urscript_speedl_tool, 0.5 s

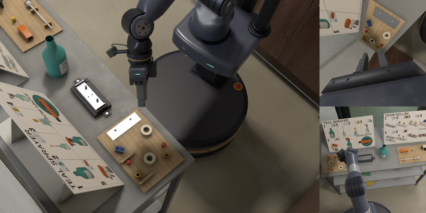R 27 947 537, 10 85 -52, 13 51 85, 30. Camera 1917, 7 88 48, 100 -8 0

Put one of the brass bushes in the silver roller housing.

speedl(in_tool([0.003, -0.063, 0.098, -0.33, 0.51, -0.08]), a=5)
rq_move(186)
